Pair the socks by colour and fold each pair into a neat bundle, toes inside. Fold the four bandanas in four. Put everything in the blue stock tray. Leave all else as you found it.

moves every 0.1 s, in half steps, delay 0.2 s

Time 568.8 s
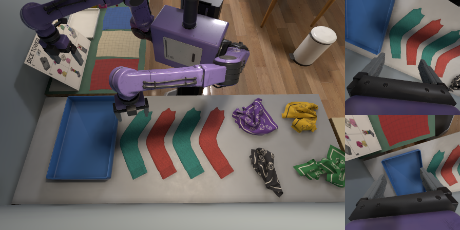C565 R390661385500600500600500494088e466604421 L462668324489599494594513530088e548630348

R529544468500476500500 L501536473502456510500
R530544467500474500500e505498504 L501538473502456510500
R533546467499474498500e506496508 L502538472502456510500
R534546469499474498497e499494513 L502540472502456510497
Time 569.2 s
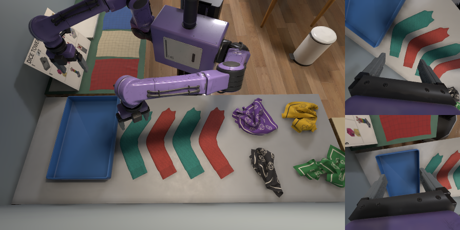C565 R394668379500600501600500508088e468605419 L462674319485599492584517552088e551633345

R537548472500474500500e499494513 L501542473505458511500
R538548471500474500500e495492518 L499544471505458511500
R539550473500474500500e491490518 L499544471505458511500
R539550473498474501497e488492518 L499544471505458511497
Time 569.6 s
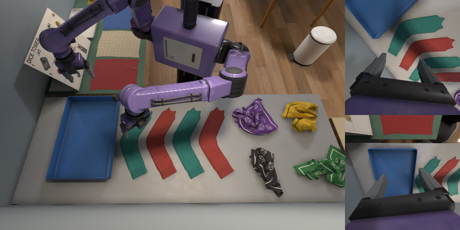C565 R400676374500600501597500523085e467604421 L462681314481598491567520571085e553637342

R542552476500474500500e492494510 L499546471505456511500
R543552478500472500500e493496507 L498546470506458513500
R543552478499472498500e496498501 L498548470506458513500
R545554476499472498500e492498503 L498548470506458513500
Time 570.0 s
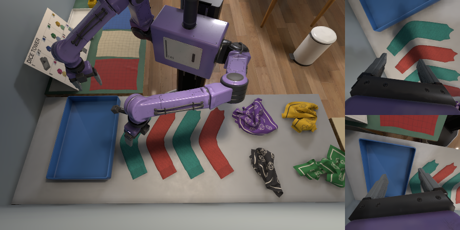C565 R406685370500600501593500537082e466603423 L462688310477597489546521586082e555642339

R546554478500474500500e494500499 L499548471506458513500
R548556481500474500496e491500501 L498548470507458514496
R553558482500472500500 L498550470507458514500
R561562482499472498500e495502496 L496556469509458513500
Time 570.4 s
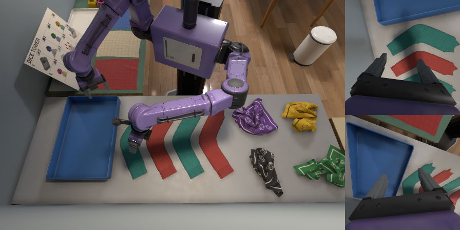C565 R414694366500600501586500551078e465603423 L462696305473595486523520595078e557647336

R571566483500470500500e489500498 L493562469509458513500
R579570484500470500497e486500497 L492566467509458513497
R588574483498470501500e492504491 L489570466510458515500
R596578484499470498500e489508484 L487574468510460515500
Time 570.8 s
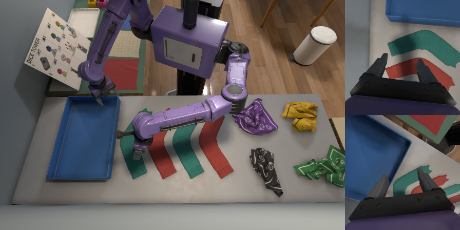C565 R424704364500600501576500565075e463604422 L461706299470594485498516599075e557653335

R603582484499470498500e495512475 L486578466510460515500
R606584485499468498496e490516468 L484580467510460515496
R604584489500470500500e489520464 L484578467510462515500
R600578489500470500500e490524461 L485574471509464513500
